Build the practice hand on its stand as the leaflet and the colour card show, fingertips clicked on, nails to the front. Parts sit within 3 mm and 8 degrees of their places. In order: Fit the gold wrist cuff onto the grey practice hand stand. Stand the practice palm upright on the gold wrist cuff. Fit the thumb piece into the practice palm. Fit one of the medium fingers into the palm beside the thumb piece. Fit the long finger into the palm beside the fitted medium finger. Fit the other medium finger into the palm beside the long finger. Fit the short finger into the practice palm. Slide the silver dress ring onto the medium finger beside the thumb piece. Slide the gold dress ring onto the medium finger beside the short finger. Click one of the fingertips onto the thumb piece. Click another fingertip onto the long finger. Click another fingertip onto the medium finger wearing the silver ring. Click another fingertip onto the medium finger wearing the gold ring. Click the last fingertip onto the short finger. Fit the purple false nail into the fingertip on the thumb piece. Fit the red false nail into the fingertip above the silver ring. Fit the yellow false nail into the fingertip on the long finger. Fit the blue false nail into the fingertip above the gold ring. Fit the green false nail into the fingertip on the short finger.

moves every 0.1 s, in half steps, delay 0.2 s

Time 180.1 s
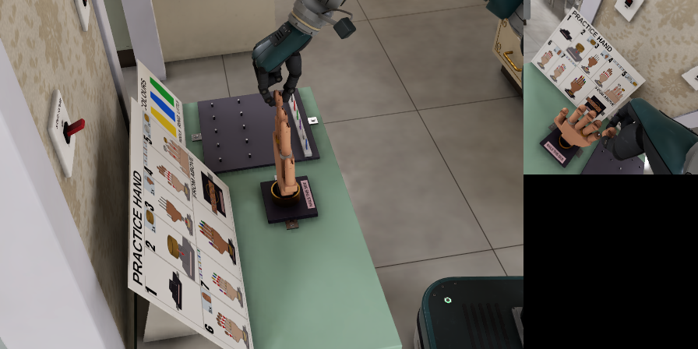C544 R500668473499600499406499465002t516535624i516560625m507545563r490543556l478541551e564619555

hold
R503500497500500500500
hold
hold
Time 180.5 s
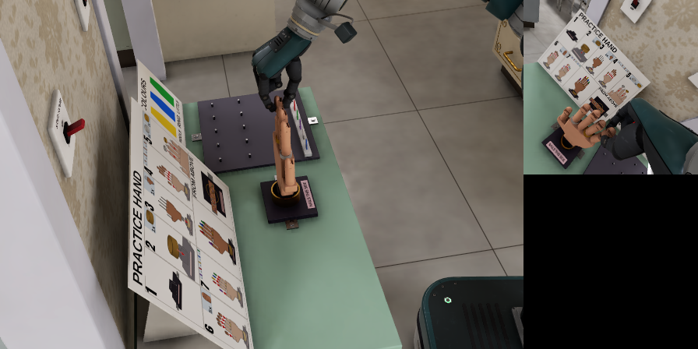C544 R500670473499600499407499462002t518535624i516560625m507545563r490543556l478541551e563621555

hold
R503502497503500503500
R503504497504500504500
R503506497t501526489
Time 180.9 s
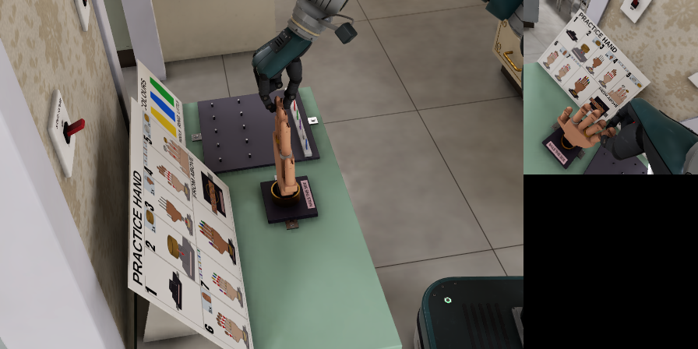C544 R500670472499600499407499463002t518535624i516560625m507545563r490543556l478541551e564621555

R501506499
R501506499
R503506497501498501500
R503504497501490501500
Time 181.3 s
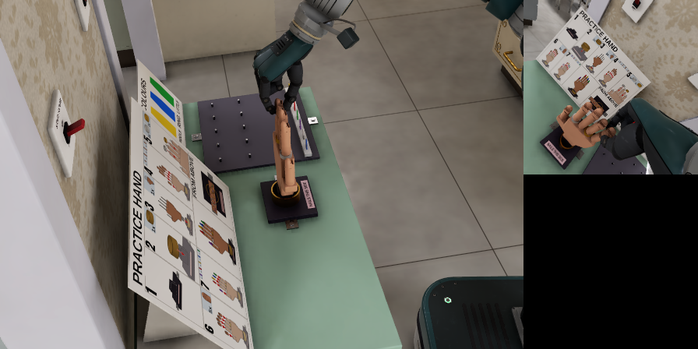C544 R500671473497600500407497463002t518535624i516560625m507545563r490543556l478541551e563621555

R501502499500480500500
R501500499500476500500
R501500499499476501500
R503500497500484500500
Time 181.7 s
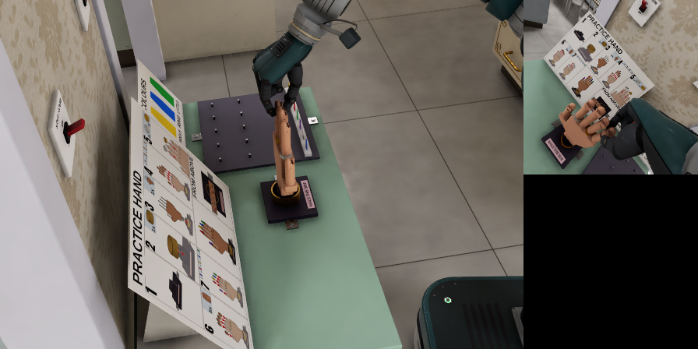C544 R500672472497600501410497456002t518535624i516560625m507545563r490543556l478541551e563622556

R501500499500494500500t500526489
hold
hold
R501502499
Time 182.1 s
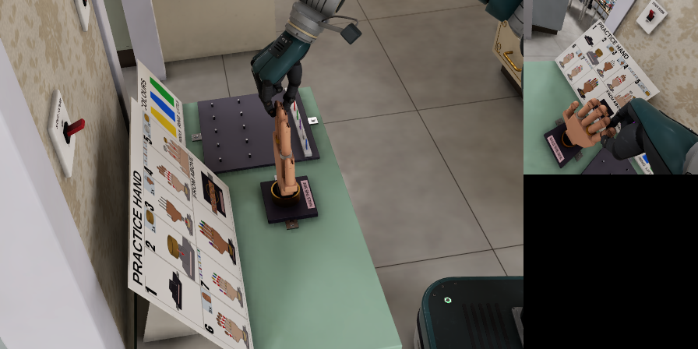C544 R500672473496600500416497446002t517535624i516560625m507545563r490543556l478541551e563625557

R501506499500502500500
R501510499
R503510497
R503510497
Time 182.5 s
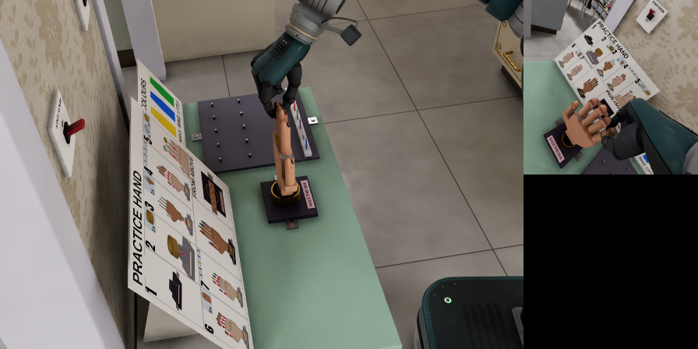C544 R500673473496600500415497447002t516535624i516560625m507545563r490543556l478541551e563625557

R501512499
hold
R501510499
hold
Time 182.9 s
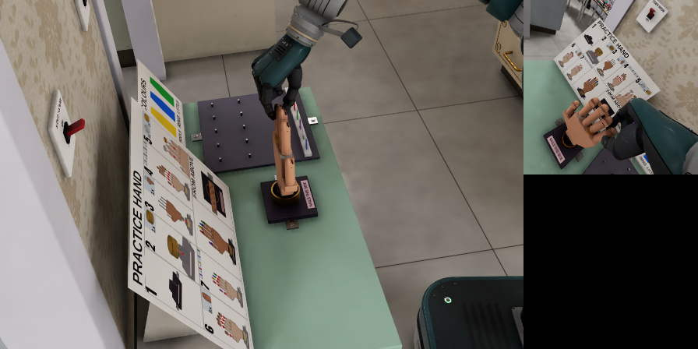C544 R500674473496600500415496447002t516535624i516560625m507545563r490543556l478541551e563625557

hold
R501500499500500500500
hold
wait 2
R503498497
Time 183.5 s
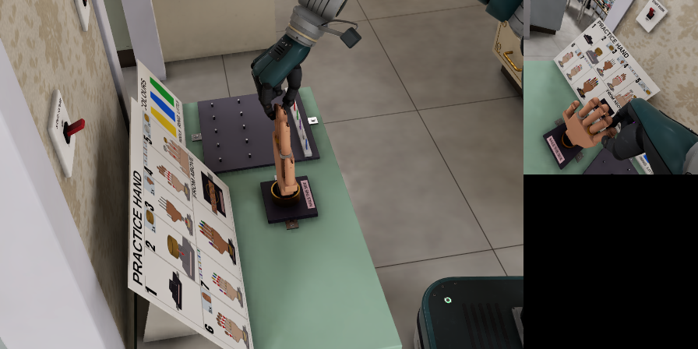C544 R500674473496600499415496447002t516535624i516560625m507545563r490543556l478541551e563626558

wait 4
R501500499t501514495i502486495
Rt500501500i500499500
Rt500499500i500501500
Rt500499500i500501500
Rt500498500i500501500
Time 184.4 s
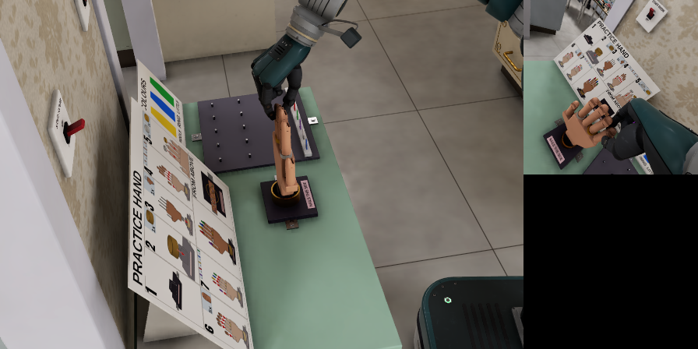C544 R500674472496600499415496447003t516535624i516560625m507545563r490543556l478541551e563625558

Rt500498500i500502500
Rt500496500i500504500
Rm500500501
Rt499497500i499501500m500499505r500500503l500499504
Rt499498500i499500500m500499506r500498506l500499503
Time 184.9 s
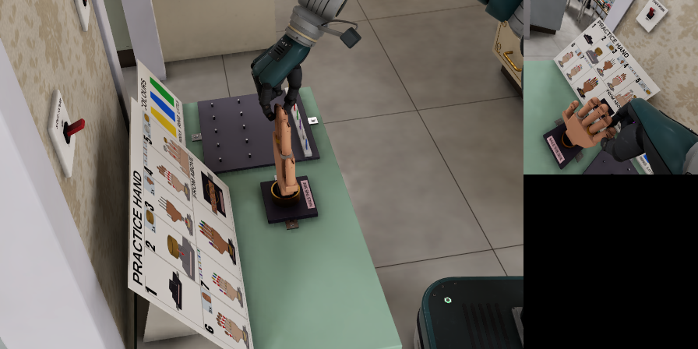C544 R500674473496600499415496447007t516532624i516563625m507545563r490543556l478541551e563626558

Ri499500500m500500506r500496505l501498506
Rm500500502r500498505l501499504
Rm500500502r500501503l500499504
Rm499500502r500501503l500500502
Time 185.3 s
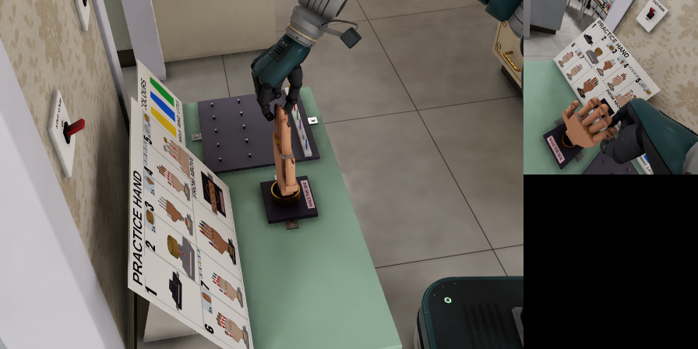C544 R500674473496600499415496447012t515528624i515566625m507544568r490541561l478540555e563626558

Rr500500502
R503502497500506500500m500500502l500500501
R503506497500516500500m500500502r500499501
R503508497501526499500m500500502
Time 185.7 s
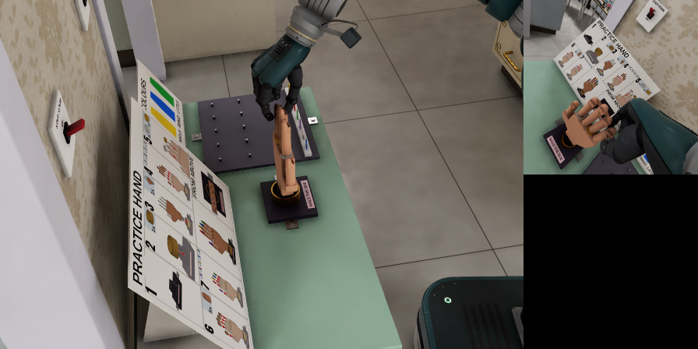C544 R500674473496600499415496447012t515528624i515566625m506544571r490541565l479539559e563626558

R503504497501528499500m500500502
R502500496500528500500m500500502
R503498497501530501500
R503500497501530501500
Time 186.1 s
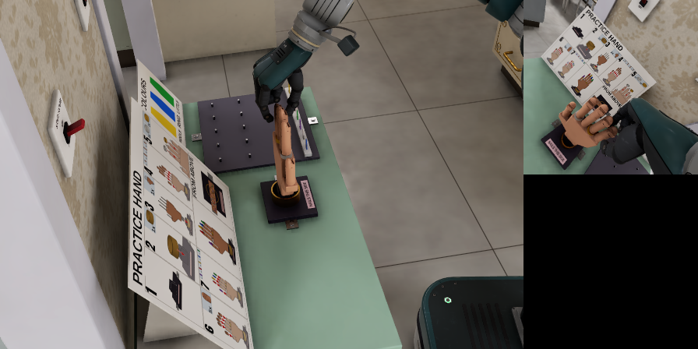C544 R500675472497600500408497460012t515528624i515566625m506544573r490540566l478539560e562624555

R502500496500528500500e495484480
R497500497500522500500
R492498497
R486498497
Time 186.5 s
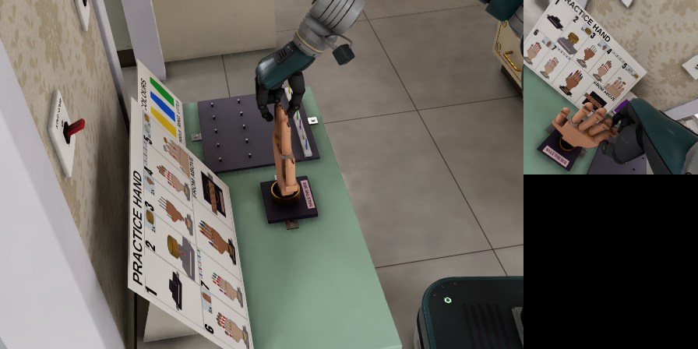C544 R500676472497600500402497480012t515528624i515566625m506544574r490540566l478539560e561621552

R485500495500500500500
R486500494
R490500495
R494498497
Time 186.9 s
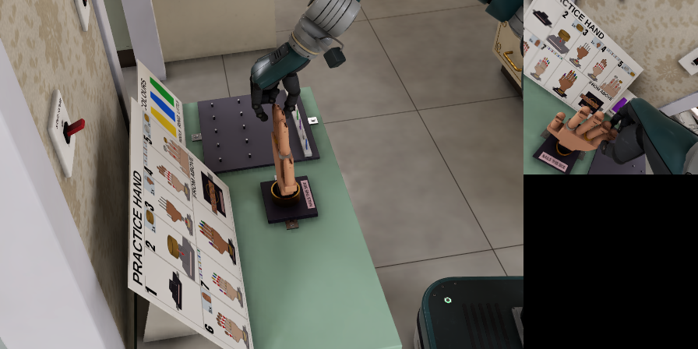C544 R497675472497600501401497485013t515527624i515566625m506544574r490540566l478539560e560621549

hold
R504500499
R514500501t500503500
R520500501t500504500
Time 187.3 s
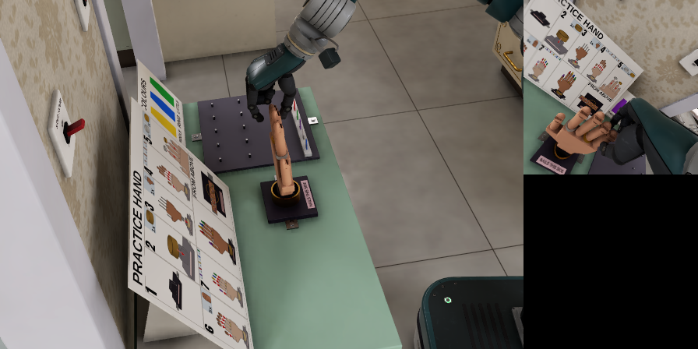C544 R496675472497600501401497485015t515525625i515566625m506544574r490540566l478539560e559621549

R523498501
R518498499t500501500
R511498498t500499500
hold
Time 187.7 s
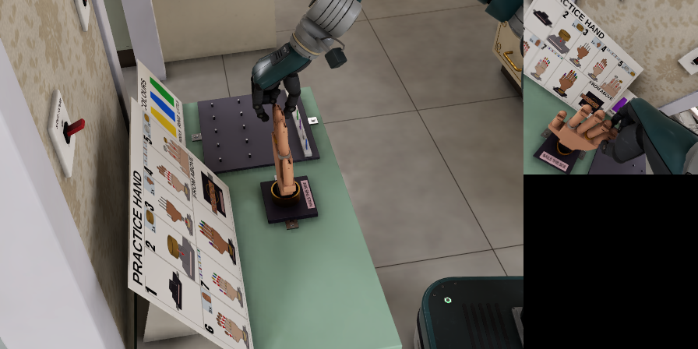C544 R499675472497600501401497485012t515528625i515566625m506544574r490540566l478539560e560621550

hold
R501472499t500503500i500497500
R503442500t500505500i500495500e511474498
R505418509504502502500t500502500i500499500
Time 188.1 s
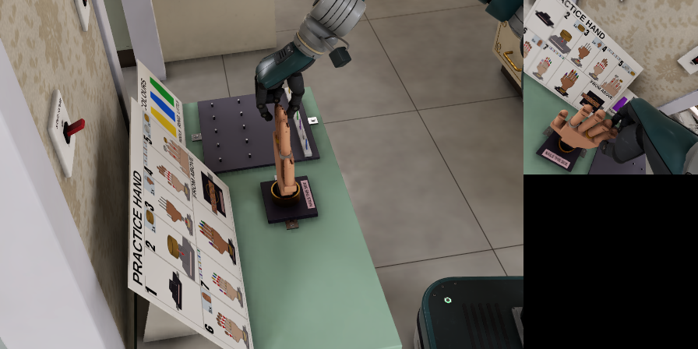C544 R500675472497600501401497485012t515527625i515566625m506544574r490540566l478539560e561621551

R512418522508502503500t500509498i501492498m500500499r500500499l501500499
R518458549515506508500t500502500i500498500m500500501r500500501l501500500
R522508572524508511500t501506498i501493498m500500499r500500499
R524554576525508510500t501512496i502488496m500500497r500500497l500500498e524506535
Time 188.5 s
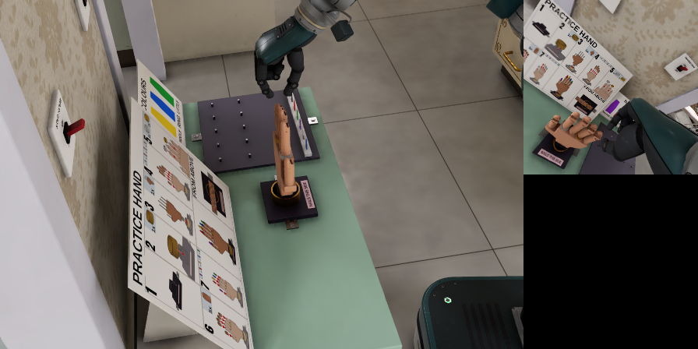C544 R501661474496600503401496486006t515532624i515562625m506544574r490540566l478539559e564614551

R521572565522508509500t500498501i500502501m499500500r500500501l500500501
R519584556521506508500t499494502m500500501r500500501l500500501
R518588555520506506500
R517588557520506506500m500500501e499532523
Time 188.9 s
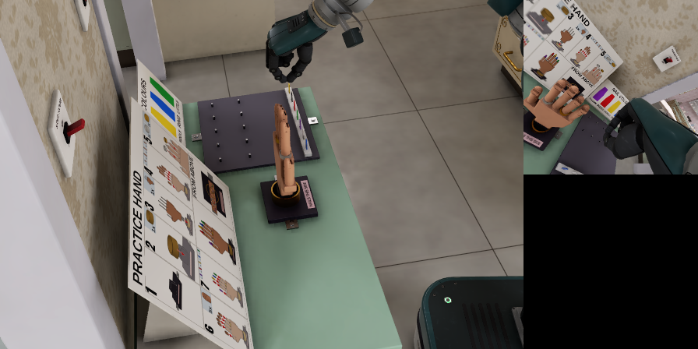C544 R504667488490598517401492490000t516540622i517553623m506544572r490540564l479539558e569615558

R519586556518506508500e499530520
R519586556518506508500e497532514
R519586556520506506500
R518586555520506506500
